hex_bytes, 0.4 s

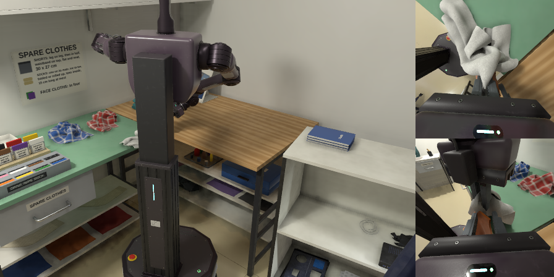R -244 751 1803, -79 43 -44, -48 0 87, 33. L -280 749 1780, 0 100 0, 6 0 100, 9. Base. Camera 1661, 1 43 90, 100 -2 0

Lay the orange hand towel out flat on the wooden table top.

7FD80B7F9800800800D66800800800800800800F43800800800
